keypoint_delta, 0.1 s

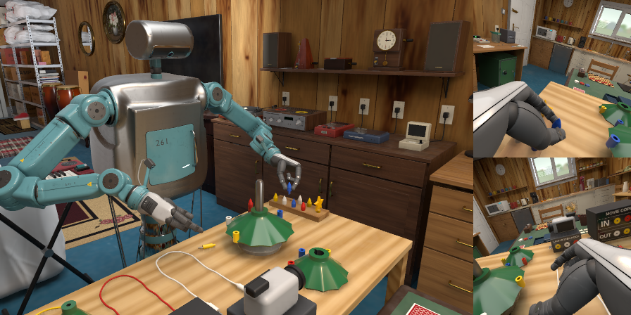R -117 413 797, 75 57 33, 40 0 -91, 44, tips 15 6 125, 15 87 126, 6 44 74. L 168 426 1065, -11 58 -81, -99 0 14, 2, tips 15 -34 124, 16 -59 126, 7 -44 66. Base. Camera 1345, 0 29 96, 100 2 0

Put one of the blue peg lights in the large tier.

R500500500502500496498500504t500500500i500500500m500500501 L483486453504500499495500500t501487496i502513496m500500497
